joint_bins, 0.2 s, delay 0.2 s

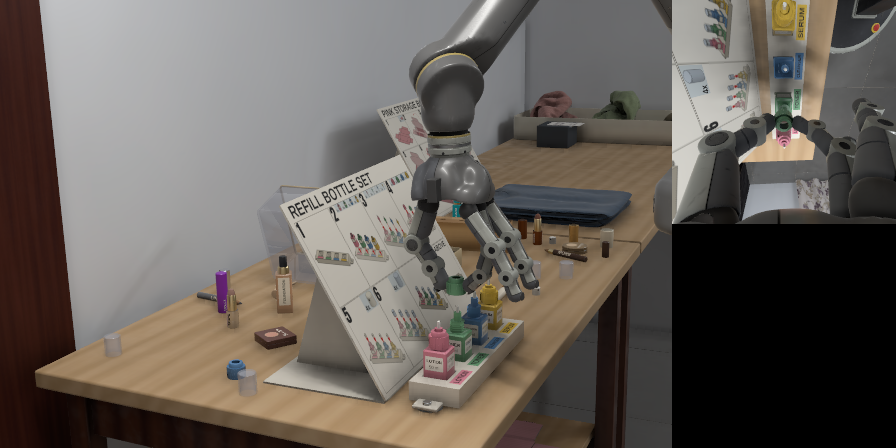R joints -40 30 12 106 -20 55 -136, 387 407 147, -4 0 -100, -100 6 4, 20, tips 0 -23 175, 30 98 176, 0 20 178, -30 98 175. Torso joints 748. Base. Camera -64 1630 543, 45 -86 -24, -89 -46 -3

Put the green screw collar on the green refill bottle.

128 129 128 127 128 128 128 9 128 128 128 128 128 128 128 128 128 128 128 128 128 128 128 128
